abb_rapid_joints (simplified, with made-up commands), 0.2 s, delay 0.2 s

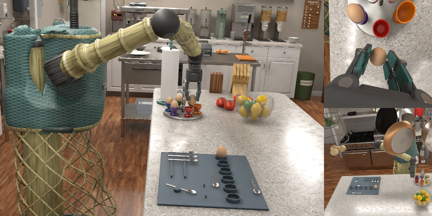R joints 118 12 66 104 -65 -68 -17, 631 145 143, -1 -1 -100, 99 15 -1, 40. Torso joints 687. Base. Camera 751 -1898 665, -13 95 -28, 99 15 4
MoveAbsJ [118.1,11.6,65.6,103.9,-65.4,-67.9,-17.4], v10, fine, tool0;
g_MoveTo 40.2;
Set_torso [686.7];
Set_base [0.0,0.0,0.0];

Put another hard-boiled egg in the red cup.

MoveAbsJ [116.8,5.8,66.9,101.4,-65.4,-66.8,-16.5], v150, fine, tool0;
g_MoveTo 37.5;
Set_base [-0.1,0.1,0.0];
